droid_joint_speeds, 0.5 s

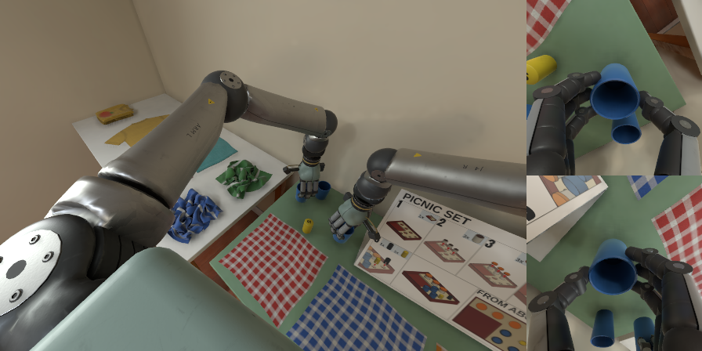R joints 101 9 -120 87 -62 12 30, 544 -28 90, 1 1 -100, -75 66 0, 52, tips 0 -37 145, 23 22 146, 0 32 146, -23 23 147. L joints 101 17 -124 72 -64 19 2, 630 160 97, -1 0 -100, 81 59 0, 52, tips 0 36 145, 23 -25 146, 0 -33 146, -23 -22 146. Torso joints 774. Base. Head 32 46. Camera 126 43 682, 59 36 -72, 52 -85 0

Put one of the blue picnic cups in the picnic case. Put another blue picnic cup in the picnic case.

[0.23, 0.14, 0.10, 0.37, -0.09, 0.07, 0.19, 0.71, 0.000, 0.000, 0.000, 0.000, 0.000, 0.000, 0.000, 0.000, 0.000, 0.000, 0.000, 0.000, 0.20, 0.21, 0.25, 0.53, -0.26, -0.10, 0.68, 0.70, 0.000, 0.000, 0.000, 0.000, 0.000, 0.000, 0.000, 0.000, 0.000, 0.000, 0.000, 0.000, -0.001, 0.000, 0.000, 0.000, 0.00, 0.00]
